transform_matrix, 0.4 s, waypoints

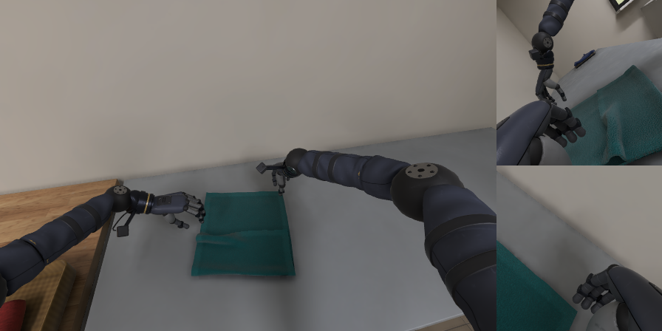R 728 -111 865, -4 -1 -100, 99 16 -4, 36, tips 15 21 124, 21 72 125, 4 72 125, -12 73 122, -28 75 109. L 573 172 867, 7 -45 -89, -16 88 -45, 39, tips 14 -20 124, 21 -74 125, 4 -74 126, -13 -75 122, -28 -77 109. Base. Head 0 40. Camera 135 0 1465, 77 0 -64, 0 -100 0
right matrix: -0.157 0.987 -0.036 0.728 0.988 0.157 -0.007 -0.111 -0.001 -0.036 -0.999 0.865; gripper: 0.036; thumb: 0.015 0.021 0.124; index: 0.021 0.072 0.125; middle: 0.004 0.072 0.125; ring: -0.012 0.073 0.122; little: -0.028 0.075 0.109
left matrix: -0.984 -0.164 0.067 0.573 -0.177 0.877 -0.447 0.172 0.014 -0.452 -0.892 0.867; gripper: 0.039; thumb: 0.014 -0.020 0.124; index: 0.021 -0.074 0.125; middle: 0.004 -0.074 0.126; ring: -0.013 -0.075 0.122; little: -0.028 -0.077 0.109
base: 0.000 0.000 0.000
head: 0.000 0.696

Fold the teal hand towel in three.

right matrix: -0.157 0.987 -0.036 0.728 0.988 0.157 -0.007 -0.111 -0.001 -0.036 -0.999 0.864
left matrix: -1.000 -0.004 0.004 0.544 -0.006 0.863 -0.505 0.168 -0.001 -0.505 -0.863 0.854; thumb: 0.015 -0.020 0.124; little: -0.028 -0.076 0.109
